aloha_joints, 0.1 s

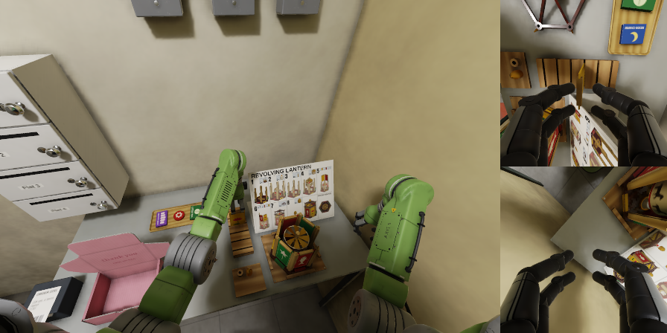R joints 29 -17 78 59 123 145 32, 460 -410 224, 12 -6 -99, 49 87 0, 26, tips 18 -21 147, 18 21 147, -18 20 146, -18 -21 146. L joints -14 18 51 38 129 136 -22, 590 70 181, 0 0 -100, 97 25 0, 24, tips 19 20 146, 18 -20 146, -18 -20 146, -18 19 146. Torso joints 833. Base. Camera 117 0 837, 74 2 -67, 2 -100 0
[-0.244, 0.307, 0.886, 0.670, 2.252, 2.369, -0.391, 0.19, 0.019, 0.020, 0.146, 0.018, -0.020, 0.146, -0.018, -0.020, 0.146, -0.018, 0.019, 0.146, 0.513, -0.298, 1.356, 1.022, 2.139, 2.528, 0.562, 0.20, 0.018, -0.021, 0.147, 0.018, 0.021, 0.147, -0.018, 0.020, 0.146, -0.018, -0.021, 0.146, 0.833, 0.000, 0.000, 0.000]

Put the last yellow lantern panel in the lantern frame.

[-0.247, 0.302, 0.873, 0.681, 2.262, 2.353, -0.379, 0.19, 0.019, 0.020, 0.146, 0.018, -0.021, 0.146, -0.018, -0.019, 0.146, -0.018, 0.019, 0.146, 0.512, -0.297, 1.356, 1.022, 2.139, 2.528, 0.563, 0.20, 0.018, -0.021, 0.147, 0.018, 0.020, 0.147, -0.018, 0.020, 0.146, -0.018, -0.020, 0.146, 0.833, 0.000, 0.000, 0.000]
